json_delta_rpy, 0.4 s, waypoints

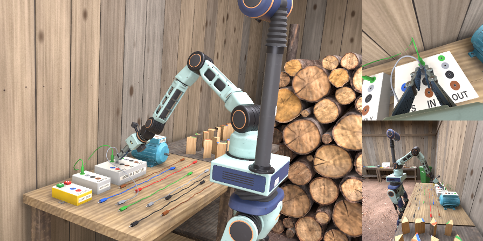R 693 -51 101, 73 -3 -68, -4 -100 0, 13. Base. Camera -438 1335 646, 49 -85 -19, -86 -51 6

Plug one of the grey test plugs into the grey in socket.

{"arm": {"position": {"x": -0.7, "y": -0.9, "z": -22.3}, "rotation": {"roll": 0.2, "pitch": 1.7, "yaw": -0.1}, "grip": 0.05}, "base": {"forward": 0.2, "left": 0.1, "turn_left": 0.0}}
